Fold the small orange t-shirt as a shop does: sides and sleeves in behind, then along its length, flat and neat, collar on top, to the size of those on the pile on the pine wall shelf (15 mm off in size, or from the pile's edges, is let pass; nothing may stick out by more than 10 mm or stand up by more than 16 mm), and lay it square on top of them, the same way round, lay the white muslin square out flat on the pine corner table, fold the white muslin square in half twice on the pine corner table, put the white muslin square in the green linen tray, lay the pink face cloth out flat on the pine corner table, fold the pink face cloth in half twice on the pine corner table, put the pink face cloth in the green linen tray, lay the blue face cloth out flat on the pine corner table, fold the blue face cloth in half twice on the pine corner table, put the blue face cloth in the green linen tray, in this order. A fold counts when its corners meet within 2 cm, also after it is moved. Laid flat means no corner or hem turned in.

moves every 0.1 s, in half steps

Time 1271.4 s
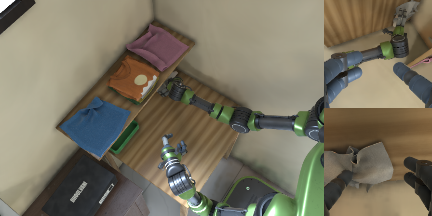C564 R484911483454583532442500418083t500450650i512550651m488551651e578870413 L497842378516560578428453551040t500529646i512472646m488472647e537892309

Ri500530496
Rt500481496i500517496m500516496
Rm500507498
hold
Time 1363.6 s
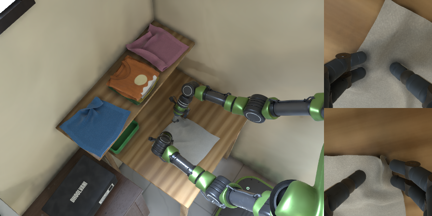C564 R504919440500600500569500573031t500475645i512523646m488523646e589838412 L484923397500600500523500597030t500524646i512477646m488477647e543849323

R497508491
R497508492
R497508492
R497508492
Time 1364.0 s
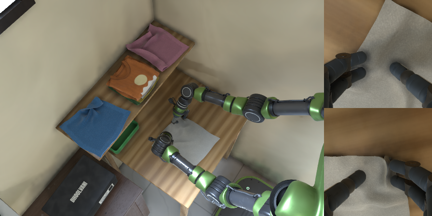C564 R503921439500600500569500573031t500475645i512523646m488523646e588837412 L484923397500600500523500597030t500524646i512477646m488477646e543849323

R497510492
R497508492
R497508492
hold
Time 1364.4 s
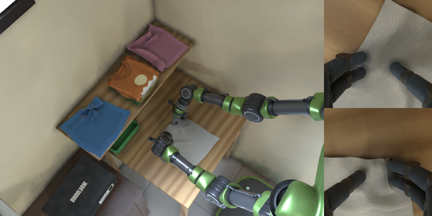C564 R503923438500600500569500573031t500475645i512523646m488523646e586836412 L484923397500600500523500597030t500524646i512477646m488477646e543849323

R501502496
hold
Li500499501
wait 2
Rt500491500i500510500m500509500
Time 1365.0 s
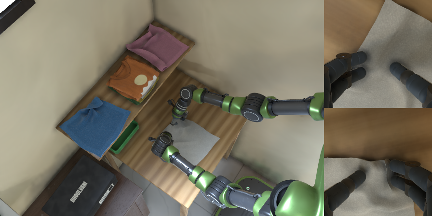C564 R502923438500600500569500573031t500475645i512523646m488523646e586835412 L484923397500600500523500597029t500524646i512477647m488477646e543849323

Rt500484500i500520500m500518500
Ri500522500m500520499
Rt500490500i500513500m500518499
Rt500496500i500502500m500513499
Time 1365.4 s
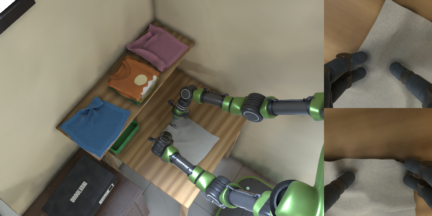C564 R502923438500600500569500573065t500460645i512542646m488542646e586835412 L484923397500600500523500597029t500524646i512477647m488477646e543849323

Ri500497500
Rt500501500i500499500m500503500
R504498501t500506500i500497500m500493501
R505498502t500511499i500494500m500488501
